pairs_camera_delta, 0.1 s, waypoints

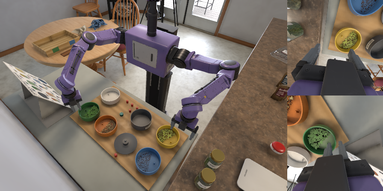R -399 78 980, -2 68 74, -90 30 -30, 24. L 193 181 825, -2 68 74, -82 -43 37, 94. Base. Camera 878, 2 -68 -73

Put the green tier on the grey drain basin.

R: position x=-1 y=+27 z=+29 rotation rx=-0.3 ry=-0.4 rz=+0.2 | L: position x=+0 y=+0 z=+0 rotation rx=+0.5 ry=+0.8 rz=-0.1 | base forward=+0 left=+0 turn_left=+0.0
